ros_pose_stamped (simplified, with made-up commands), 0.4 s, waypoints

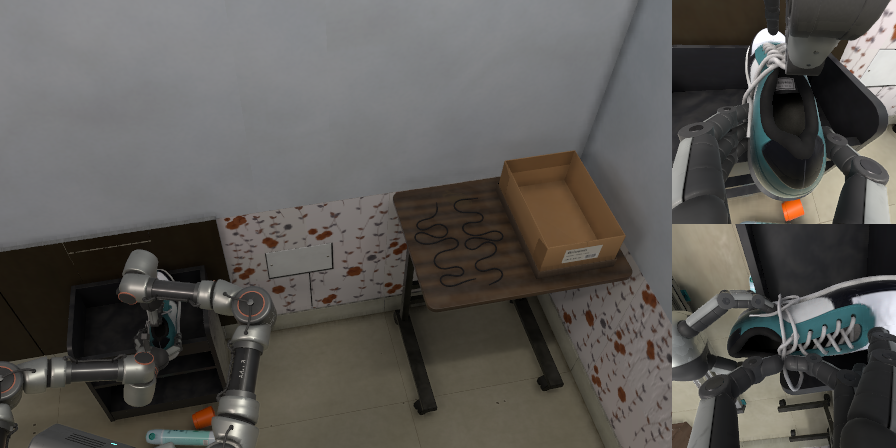R 633 -201 538, -2 0 -100, 94 -33 -2, 0, tips 0 -10 130, 23 94 136, 0 8 131, -23 89 140. L 603 -184 470, 84 -34 -43, -38 -93 -1, 75, tips 0 48 145, 23 -42 147, 0 -44 147, -23 -48 147. Base. Camera -541 -318 2212, 60 -22 -77, -36 -93 -2
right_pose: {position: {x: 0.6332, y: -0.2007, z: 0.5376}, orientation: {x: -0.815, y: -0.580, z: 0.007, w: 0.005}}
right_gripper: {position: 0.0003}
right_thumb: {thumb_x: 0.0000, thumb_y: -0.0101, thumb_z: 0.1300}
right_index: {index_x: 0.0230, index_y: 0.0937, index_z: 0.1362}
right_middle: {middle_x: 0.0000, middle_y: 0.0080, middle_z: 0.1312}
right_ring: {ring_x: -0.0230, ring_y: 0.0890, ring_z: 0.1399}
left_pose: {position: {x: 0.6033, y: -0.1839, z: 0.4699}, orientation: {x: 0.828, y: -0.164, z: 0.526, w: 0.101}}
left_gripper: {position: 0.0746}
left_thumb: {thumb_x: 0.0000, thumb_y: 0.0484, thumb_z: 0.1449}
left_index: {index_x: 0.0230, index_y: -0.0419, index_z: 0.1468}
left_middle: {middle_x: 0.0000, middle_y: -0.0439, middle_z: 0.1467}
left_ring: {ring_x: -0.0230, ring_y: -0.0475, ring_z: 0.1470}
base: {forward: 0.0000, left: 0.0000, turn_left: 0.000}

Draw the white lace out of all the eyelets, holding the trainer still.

right_pose: {position: {x: 0.6293, y: -0.2345, z: 0.5450}, orientation: {x: -0.815, y: -0.580, z: 0.007, w: 0.006}}
right_gripper: {position: 0.0001}
right_thumb: {thumb_x: 0.0000, thumb_y: -0.0053, thumb_z: 0.1272}
right_index: {index_x: 0.0230, index_y: 0.0840, index_z: 0.1418}
right_middle: {middle_x: 0.0000, middle_y: 0.0011, middle_z: 0.1277}
right_ring: {ring_x: -0.0230, ring_y: 0.0911, ring_z: 0.1385}
left_pose: {position: {x: 0.6037, y: -0.1842, z: 0.4695}, orientation: {x: 0.828, y: -0.165, z: 0.526, w: 0.100}}
left_gripper: {position: 0.0600}
left_thumb: {thumb_x: 0.0000, thumb_y: 0.0239, thumb_z: 0.1420}
left_index: {index_x: 0.0230, index_y: -0.0270, index_z: 0.1455}
left_middle: {middle_x: 0.0000, middle_y: -0.0287, middle_z: 0.1455}
left_ring: {ring_x: -0.0230, ring_y: -0.0351, ring_z: 0.1468}
base: {forward: 0.0000, left: 0.0001, turn_left: 0.000}
